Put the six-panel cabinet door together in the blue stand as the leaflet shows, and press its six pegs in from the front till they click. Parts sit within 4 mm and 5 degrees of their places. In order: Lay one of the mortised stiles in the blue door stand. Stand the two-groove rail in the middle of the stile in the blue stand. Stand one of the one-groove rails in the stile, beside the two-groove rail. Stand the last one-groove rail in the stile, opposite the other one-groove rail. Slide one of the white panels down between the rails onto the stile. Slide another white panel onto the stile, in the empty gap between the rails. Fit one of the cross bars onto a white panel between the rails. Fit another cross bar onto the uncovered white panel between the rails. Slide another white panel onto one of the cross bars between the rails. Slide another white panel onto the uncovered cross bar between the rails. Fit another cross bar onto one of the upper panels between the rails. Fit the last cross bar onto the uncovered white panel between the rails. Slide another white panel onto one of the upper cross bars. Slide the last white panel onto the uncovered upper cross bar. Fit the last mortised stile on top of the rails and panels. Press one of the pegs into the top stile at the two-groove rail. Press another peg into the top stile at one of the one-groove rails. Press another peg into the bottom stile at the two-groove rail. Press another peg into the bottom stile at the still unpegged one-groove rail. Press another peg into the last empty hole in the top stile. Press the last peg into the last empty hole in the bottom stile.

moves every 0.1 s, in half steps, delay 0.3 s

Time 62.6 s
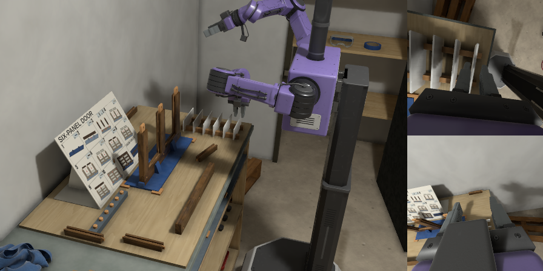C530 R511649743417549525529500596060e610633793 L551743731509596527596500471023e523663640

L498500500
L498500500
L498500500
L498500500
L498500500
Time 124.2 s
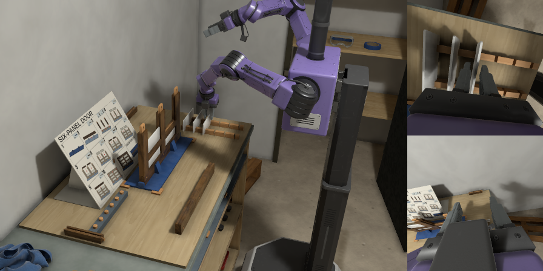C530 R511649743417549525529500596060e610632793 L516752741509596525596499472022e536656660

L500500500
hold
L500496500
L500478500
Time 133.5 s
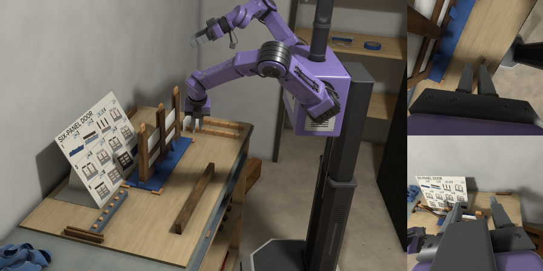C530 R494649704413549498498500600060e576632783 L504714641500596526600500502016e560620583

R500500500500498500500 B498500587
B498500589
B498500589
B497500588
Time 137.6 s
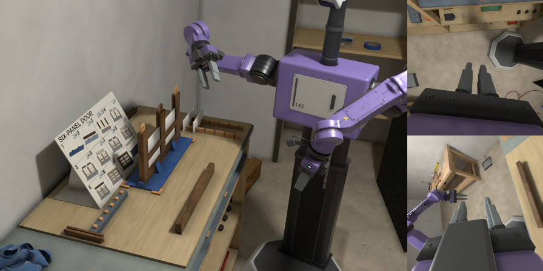C530 R512654615528550418436573522039e508677727 L585714552478596514552500585016e667620569

R364490556460554465500
R364502562467558470500
R365512568475560475500
R370522575481562476500
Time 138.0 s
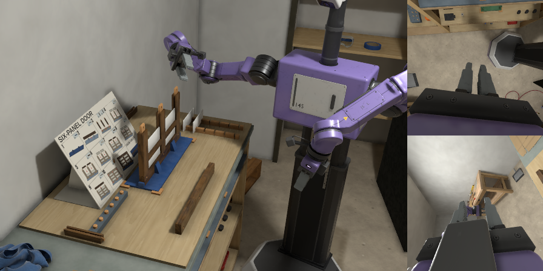C530 R490649624519512403467594505039e517692733 L585714552478596514552500585016e667620569

R375528582487562478500e545514528
R381534586490564479500e543500529
R384540591494564479500e538484535
R394548596501562478500e537464541
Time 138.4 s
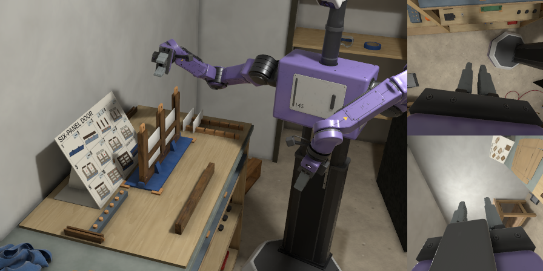C530 R465651636483494402485599497039e526699738 L585714552478596514552500585016e667620569

R403556603505560476500e535452543
R410560608509558477500e530448538
R416564611511556475500e521460527
R424568614513556473500e512482514
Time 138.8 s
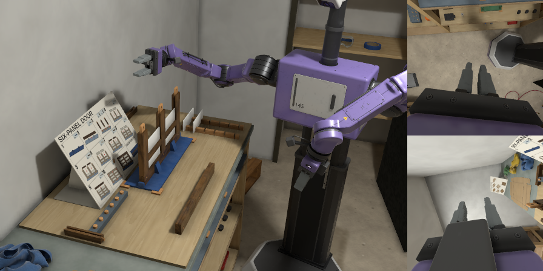C530 R444658652446496416497600496039e533698744 L585714552478596514552500585016e667620569

R433572617514554469500e505494505
R441576620516552468500e503494504
R449578623516550468500e498492502
R459580624518548466500
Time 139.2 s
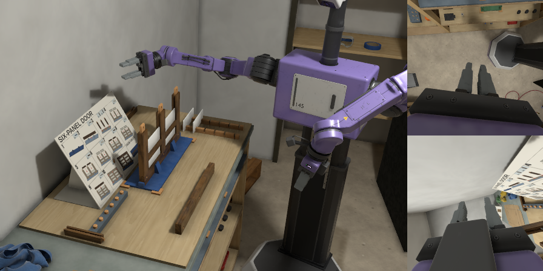C530 R428670672421511439513599501039e538691749 L585714552478596514552500585016e667620569

R467582623517546462500
R475584622517542460500
R483588621515540458500
R493590620513538455500
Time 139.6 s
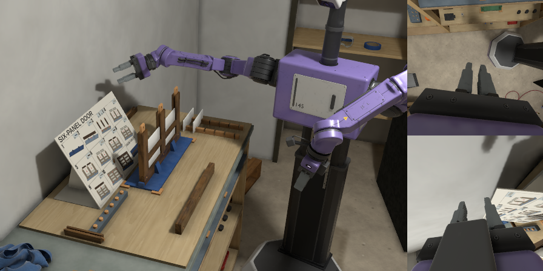C530 R418684694411532468533594503039e538690749 L585714552478596514552500585016e667620569

R500590619510536453500
R506590618508534453500
R512592614506530452500
R523596608502528454500
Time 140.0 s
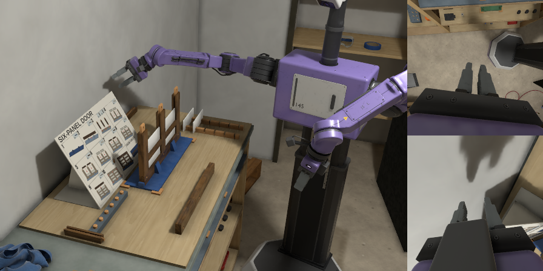C530 R414700716418557494557582500039e536686750 L585714552478596514552500585016e667620569

R532598601495524455500e477492489
R529604590491522457500e466502480
R517612579487518460500
R495618558490514469500
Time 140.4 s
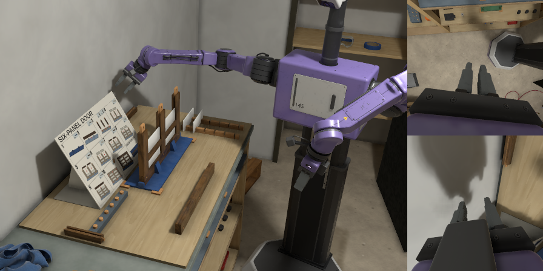C530 R416718738438578510577562490039e532681748 L585714552478596514552500585016e667620569

R483616540492508481500
R481592522497504492500
R488566513
R495534505
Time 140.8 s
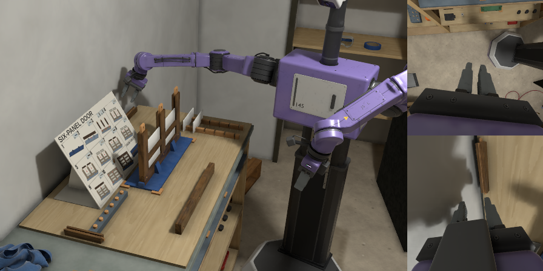C530 R419738753462592510589540476039e524682743 L585714552477596514552500585016e667620569

hold
hold
hold
hold
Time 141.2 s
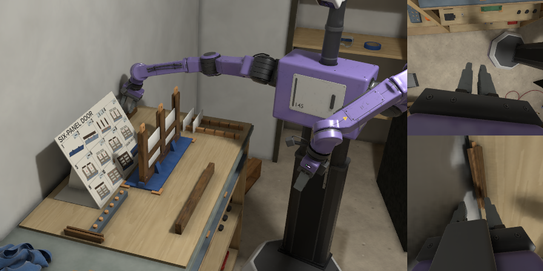C530 R417752756466593510590536474039e517683736 L585714552478596514552500585016e667620569

hold
R500520498
R500538496e490518487
R498546496
